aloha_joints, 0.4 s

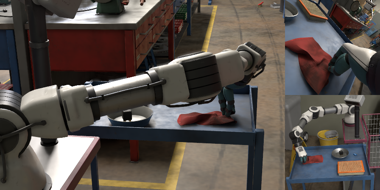R joints -21 81 74 57 -45 57 -54, 714 533 17, 0 0 -100, -48 88 0, 0, tips 16 32 123, 21 45 124, 7 45 124, -13 47 121. Camera 727 -925 576, -18 93 -32, 98 18 -3
[-0.370, 1.418, 1.290, 0.990, -0.778, 0.987, -0.943, 0.00, 0.016, 0.032, 0.123, 0.021, 0.045, 0.124, 0.007, 0.045, 0.124, -0.013, 0.047, 0.121]

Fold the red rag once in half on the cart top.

[-0.414, 1.403, 1.290, 0.905, -0.757, 1.009, -0.914, 0.00, 0.019, 0.060, 0.112, 0.019, 0.029, 0.116, 0.005, 0.038, 0.120, -0.012, 0.047, 0.121]
